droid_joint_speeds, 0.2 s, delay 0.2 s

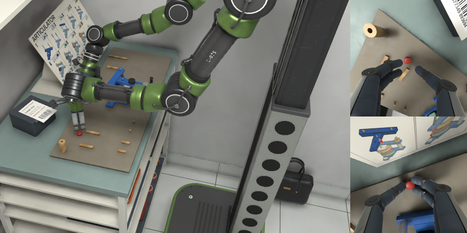R joints -7 32 37 44 -60 91, 630 -91 887, 0 0 -100, -24 -97 0, 11, tips 0 -14 144, 12 14 146, -12 15 146. L joints -2 15 70 37 -65 113, 589 141 928, 0 0 -100, 51 -86 0, 26, tips 0 22 145, 12 -21 146, -12 -21 147. Torso joints 831. Base. Camera 102 1089 1947, 10 -72 -68, -97 -21 8

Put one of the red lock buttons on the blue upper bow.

[0.00, -0.29, 0.83, -0.19, -0.40, 0.42, 1.00, 0.000, 0.000, 0.000, 0.000, 0.000, 0.000, 0.000, -0.004, -0.005, 0.00, -0.01, 0.02, 0.00, 0.00, 0.00, 0.79, 0.000, 0.000, 0.000, 0.000, 0.000, 0.000, 0.000, 0.000, 0.000, 0.000, 0.000, 0.000, 0.00]
